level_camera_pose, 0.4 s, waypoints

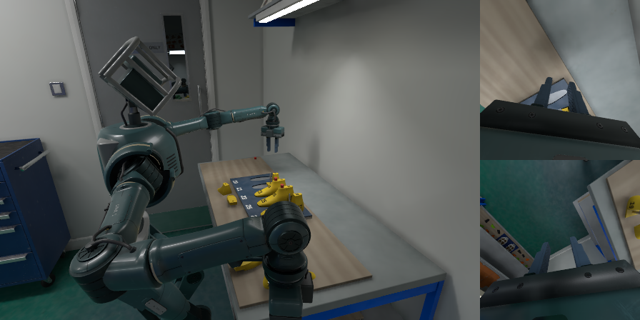R 58 442 333, 0 100 0, 10 0 99, 39. L 153 440 1309, 0 100 0, 85 0 -52, 31. Base. Camera 579, -1 35 94, 100 4 0
R515610333500600500510500599039 L538610577500600500585500448031 B500500500

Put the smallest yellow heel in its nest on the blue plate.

R515610334500600500510500599039 L538610578500600500585500448031 B501538511
